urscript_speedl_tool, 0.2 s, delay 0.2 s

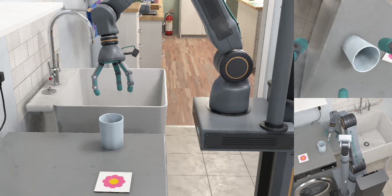R -108 410 1137, 12 96 -26, -14 -24 -96, 112, tips 0 -64 147, 55 32 147, -55 32 147. Camera 577, 0 36 93, 100 0 0

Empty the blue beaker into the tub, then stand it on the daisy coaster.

speedl(in_tool([-0.014, 0.058, 0.036, -0.05, 0.02, 0.04]), a=5)
rq_move(54)
set_thumb([0.000, 0.000, 0.000])
set_index([0.000, 0.000, 0.000])
set_middle([0.000, 0.000, 0.000])
